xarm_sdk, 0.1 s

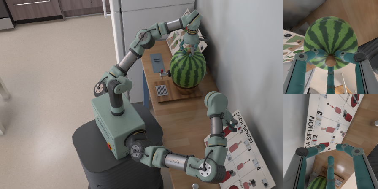R 420 -342 1110, 32 -12 -94, -80 50 -34, 34, tips 0 -26 147, 21 12 146, -22 12 146. L 580 171 1122, 0 0 -100, -36 -93 0, 35, tips 0 22 144, 23 -13 144, -23 -14 144. Base. Camera -277 -841 2286, 30 57 -76, 87 -49 -3
right.set_servo_cartesian([419.7, -342.2, 1109.9, -160.3, 3.8, -120.6])
right.set_gripper_position(203)
right.move_thumb(0.0, -25.5, 146.6)
right.move_index(21.2, 12.1, 146.5)
right.move_middle(-21.8, 12.3, 146.5)
left.set_servo_cartesian([580.2, 171.1, 1122.5, 179.9, 0.1, -21.2])
left.set_gripper_position(207)
left.move_thumb(0.0, 22.3, 143.7)
left.move_index(23.2, -13.3, 143.8)
left.move_middle(-23.2, -13.6, 143.8)
base.move(0.0, 0.0, 0.0)

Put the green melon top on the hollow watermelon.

right.set_servo_cartesian([419.9, -342.2, 1109.8, -160.3, 3.8, -120.6])
right.set_gripper_position(205)
right.move_thumb(0.0, -25.4, 146.7)
right.move_index(20.9, 11.7, 146.1)
right.move_middle(-21.7, 12.3, 146.5)
left.set_servo_cartesian([580.4, 171.2, 1122.4, 179.8, 0.0, -21.2])
left.set_gripper_position(0)
left.move_thumb(0.0, 16.5, 140.5)
left.move_index(11.4, -6.6, 137.9)
left.move_middle(-11.8, -6.9, 138.0)
base.move(0.1, 0.0, 0.0)
